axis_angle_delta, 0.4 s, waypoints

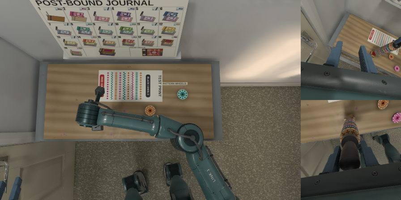R 494 92 338, -2 0 -100, -21 -98 0, 42. L 368 372 501, 72 -2 -69, -3 -100 0, 37. Base. Camera 409 -64 1185, 12 -4 -99, -28 -96 1

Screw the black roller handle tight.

right position: 0.0 0.0 0.0; rotation: 0.00 0.01 1.00 48.6
left position: 0.0 0.0 0.0
base: 0.0 0.0 0.0
